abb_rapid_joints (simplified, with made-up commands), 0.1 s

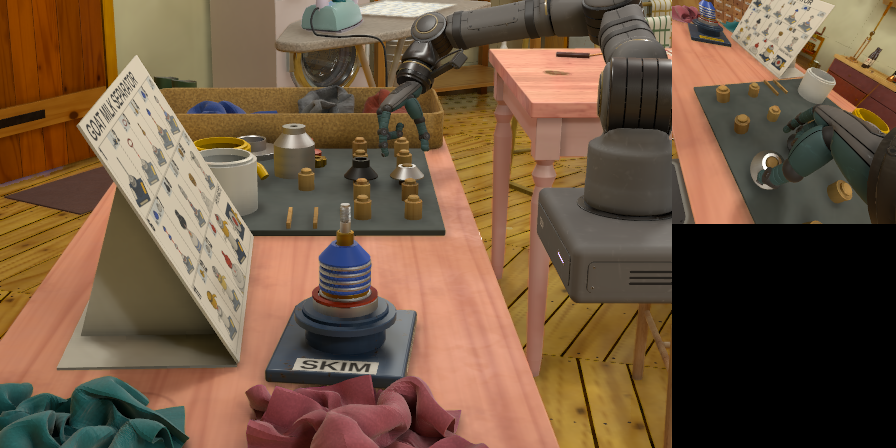R joints 101 70 75 85 -23 73 -54, 370 -260 894, -19 36 -91, 88 48 1, 43, tips 13 1 104, 13 78 105, 5 37 62. Torso joints 510. Base. Camera 466 1541 1343, 1 -95 -31, -100 -1 0
MoveAbsJ [101.3,69.8,74.9,85.3,-23.2,72.6,-53.5], v10, fine, tool0;
g_MoveTo 43.2;
Set_thumb [12.6,1.4,104.3];
Set_index [12.5,77.7,105.3];
Set_middle [5.1,36.6,62.0];
Set_torso [510.0];
Set_base [0.0,0.0,0.0];

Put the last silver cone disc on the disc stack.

MoveAbsJ [101.1,70.3,74.3,84.0,-23.5,73.3,-54.6], v80, fine, tool0;
g_MoveTo 43.7;
Set_thumb [12.7,1.2,104.3];
Set_index [12.6,77.9,105.3];
Set_middle [5.1,36.6,62.1];
Set_base [-0.1,0.0,0.0];
